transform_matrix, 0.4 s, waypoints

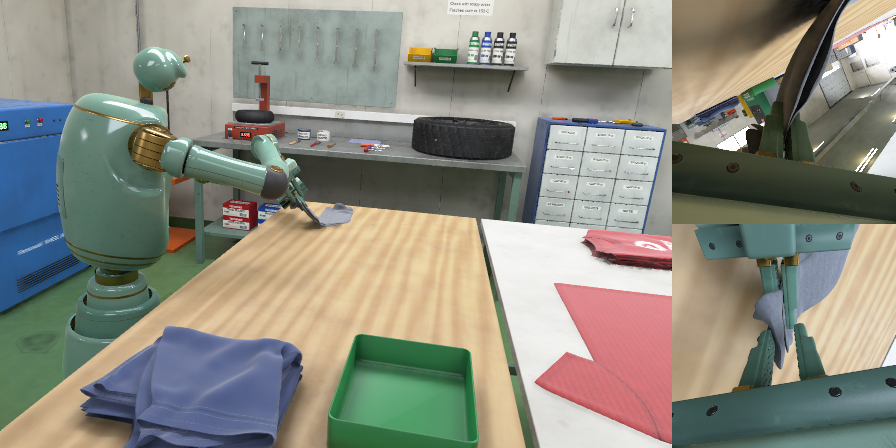R 581 -49 112, 57 2 -82, 82 7 57, 22. L 608 -42 74, 8 -96 -26, 78 -10 62, 4. Base. Camera -96 -1660 525, 44 85 -28, 89 -45 5
right matrix: -0.067 0.821 0.567 0.581 0.998 0.065 0.023 -0.049 -0.018 0.567 -0.823 0.112; gripper: 0.022
left matrix: 0.626 0.775 0.080 0.608 0.248 -0.101 -0.964 -0.042 -0.739 0.623 -0.256 0.074; gripper: 0.004
base: 0.000 0.000 0.000

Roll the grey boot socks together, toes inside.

right matrix: -0.067 0.821 0.567 0.578 0.998 0.065 0.023 -0.048 -0.018 0.567 -0.823 0.115; gripper: 0.030
left matrix: 0.626 0.775 0.080 0.608 0.248 -0.100 -0.964 -0.042 -0.739 0.624 -0.255 0.074; gripper: 0.000
